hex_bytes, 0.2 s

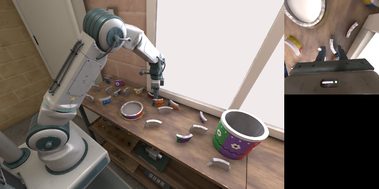R 77 483 639, 3 100 -2, 22 1 98, 38. Camera 579, -1 60 80, 100 2 0

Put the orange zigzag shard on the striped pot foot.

7BD80D8717F47FB696A6A
